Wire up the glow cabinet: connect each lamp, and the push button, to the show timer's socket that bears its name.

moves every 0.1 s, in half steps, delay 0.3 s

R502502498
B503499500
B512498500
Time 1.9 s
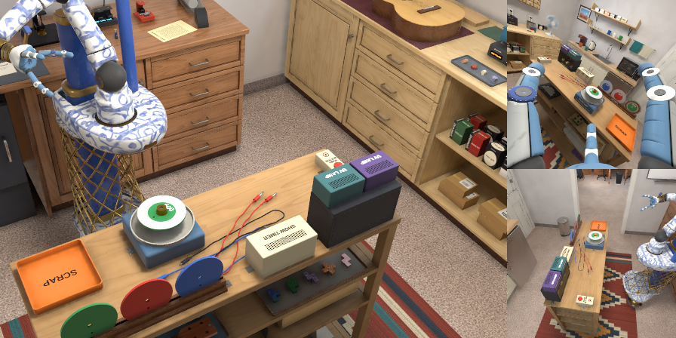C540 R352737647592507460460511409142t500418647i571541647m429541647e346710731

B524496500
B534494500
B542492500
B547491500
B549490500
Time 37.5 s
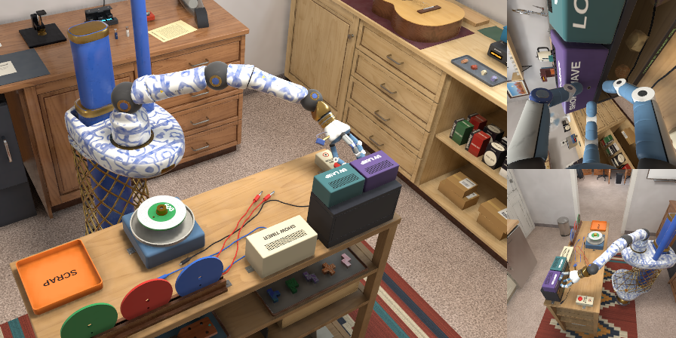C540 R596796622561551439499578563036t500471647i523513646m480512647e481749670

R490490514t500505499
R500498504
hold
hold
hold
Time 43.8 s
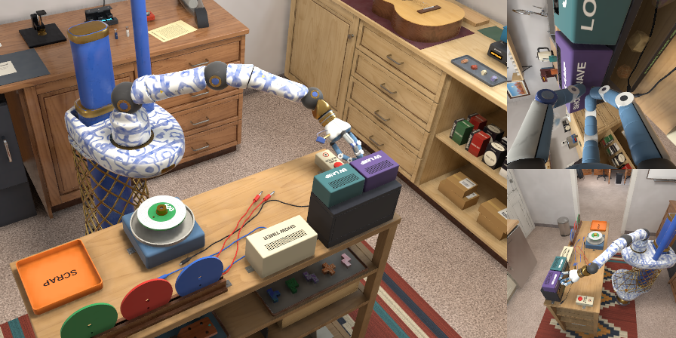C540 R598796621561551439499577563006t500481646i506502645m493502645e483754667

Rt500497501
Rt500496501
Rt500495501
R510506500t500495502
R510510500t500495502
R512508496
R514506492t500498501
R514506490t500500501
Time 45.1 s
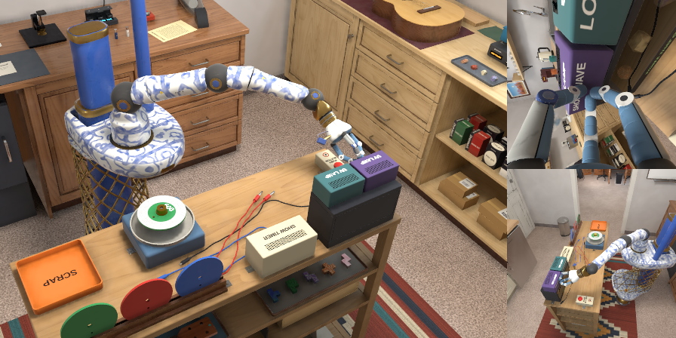C540 R598796620561551439499578563004t500484646i506502645m493502645e483756667

R510504494t500486504
R508498494t500484504
R504492492t500483504
R506490488t500483504
R510496484t500486504
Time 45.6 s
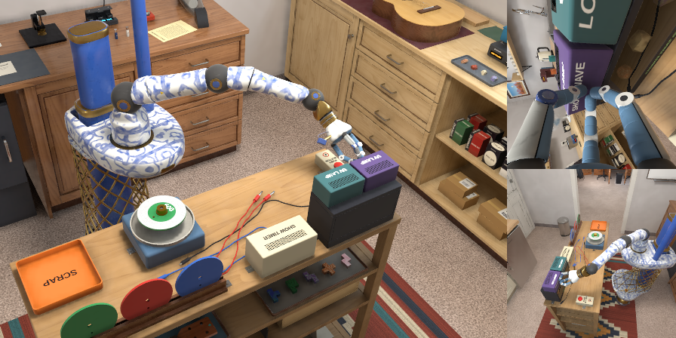C540 R598796620561551439498578563005t500482646i506502645m493502645e483755667

R514500482t500488505
Rt500489506
R514504484t500489507
hold
Rt500486506
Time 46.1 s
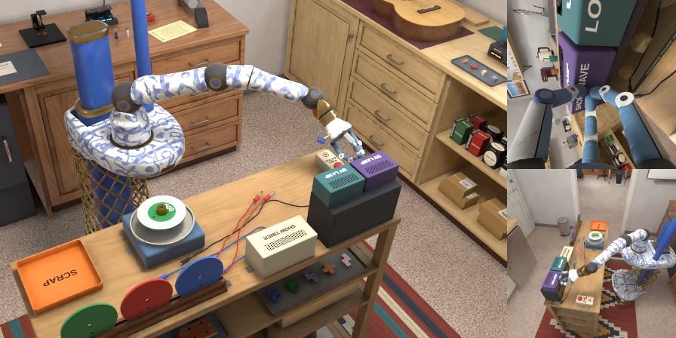C540 R598795620561551439498578563005t500483645i506502645m493502645e483755666

Rt500483505
Rt500500501i507505502m494505502
R514508486t500494501i512508502m489508502
R512506490t500489501i513509501m487508501
R506500500t500484502
R498492510t500483503
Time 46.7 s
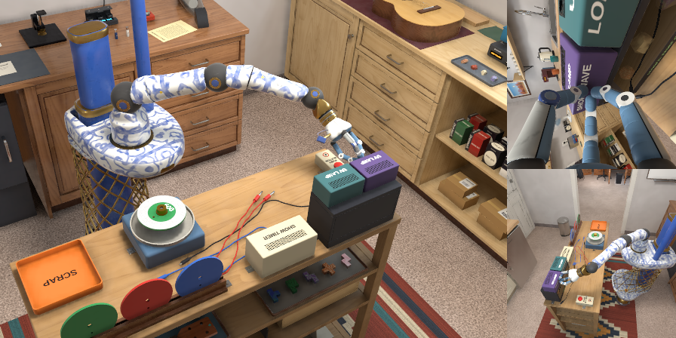C540 R598794619561550439499578563009t500488645i511506646m489506646e483755666

R488482518t500485503i502501500
R480478524t500489502
R471474532t500500501
R469474534t500506500
R478480526t500507499
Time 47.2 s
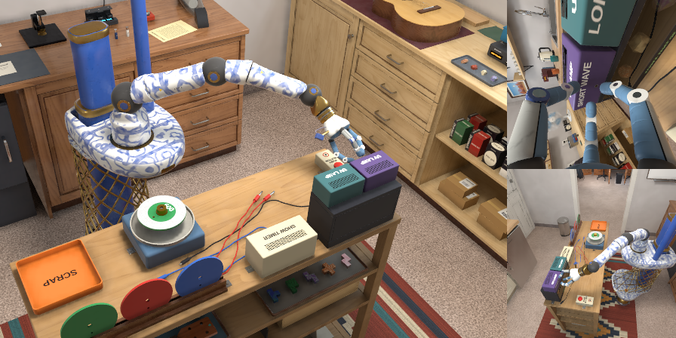C540 R595791623561551439499578563036t500469647i520512647m479511646e480747669

R490490514
R500498504t500502500
R504500500
hold
hold
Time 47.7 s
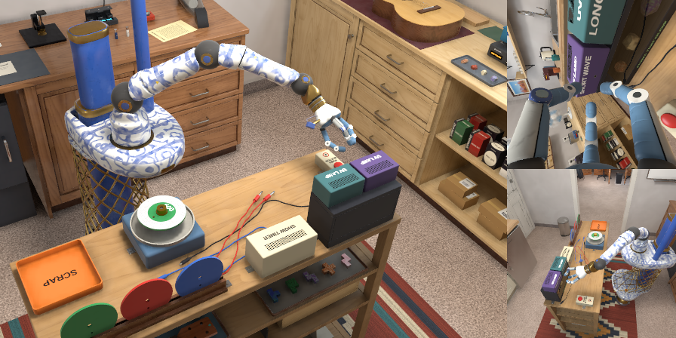C540 R589787629561551439499578563032t500475646i520512647m479511646e475738674

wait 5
R504500498i501500500m500501500
R504496498
R506488498
R506482498
R506480498
R504480500
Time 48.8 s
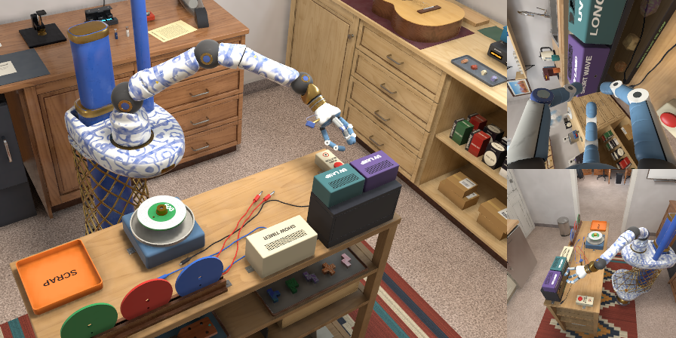C540 R588786629561551439498578563032t500476647i521512647m479512646e475737674

R504486500
R506492498
hold
hold
hold
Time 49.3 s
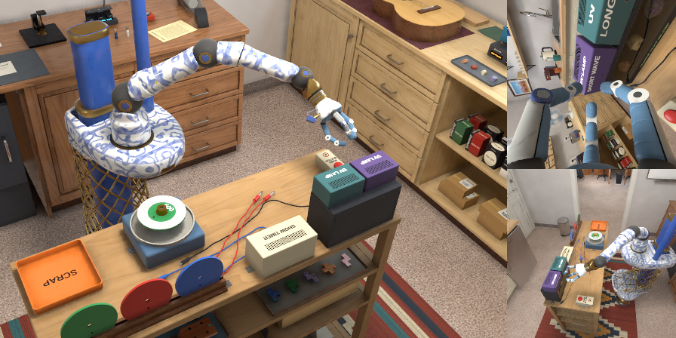C540 R588781629561551439498578563032t500476647i521512647m479512646e474736673

B500502500
B501506500
R506502500 B502513500
B503520500
B504527500
B506532499
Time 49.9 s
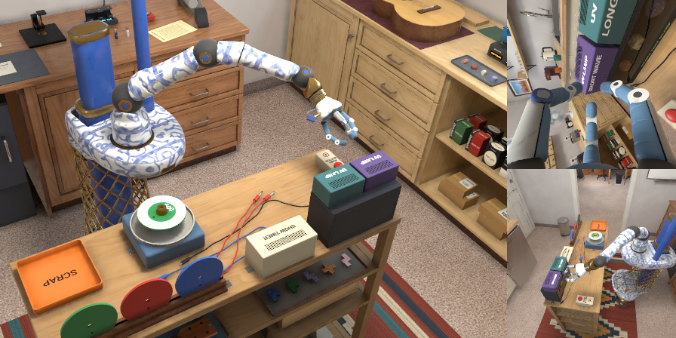C540 R590780630561551439498578563032t500476647i521512647m479512646e476736674

B507537499
B507542499
B507546500
B508550500
B509551499
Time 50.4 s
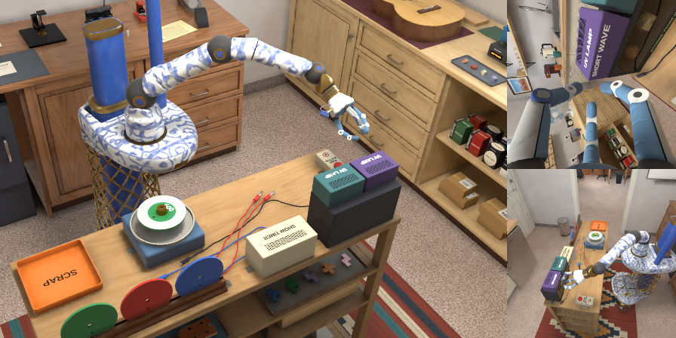C540 R602780637561551439499578563032t500476647i521512647m479512646e487736681

B509552499
B509553499
B508553500
B508550499
B508547499
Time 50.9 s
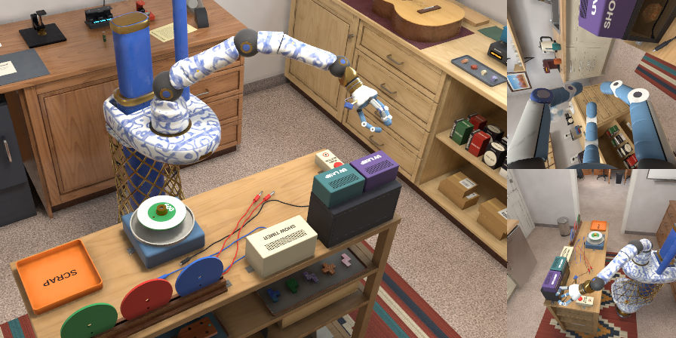C540 R626780652561551439499578563032t500476647i521512647m479512646e514736698

B507543499
B507540500
B506534500
B505529500
B503523500
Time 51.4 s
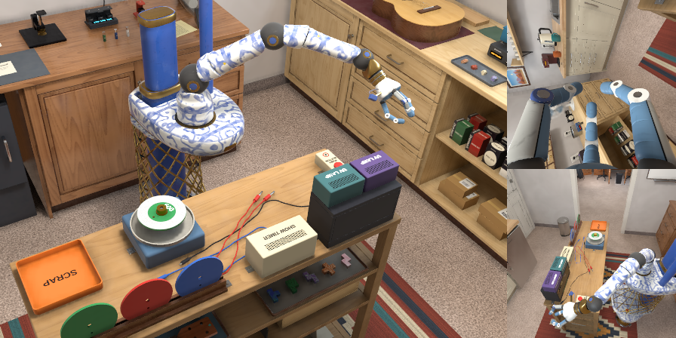C540 R648780665560551439499578563032t500476647i521512647m479512646e535736711

B502516500
B502509500
hold
hold
hold
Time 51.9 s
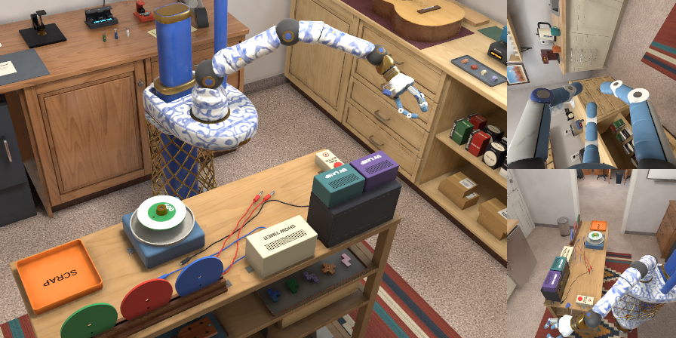C540 R659780672560551439499578563032t500476647i521512647m479512646e544736717

hold
hold
hold
R498504496
R488506496500496502500
R462512491502490506500
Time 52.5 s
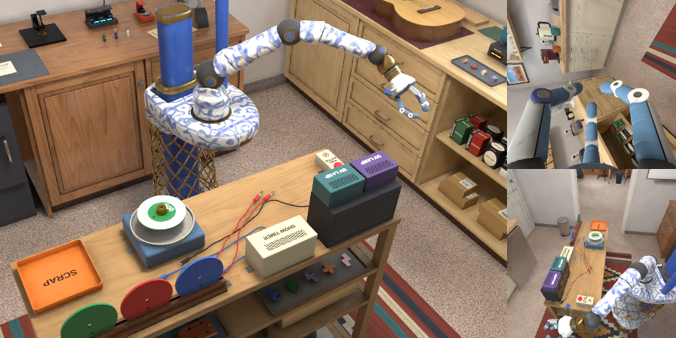C540 R659780672560551439499578563032t500476647i521512647m479512646e544736717

R436520483502484510500
R412528473502480514500
R399532464502478516500
R395534456502476518500
R393534448502478516500
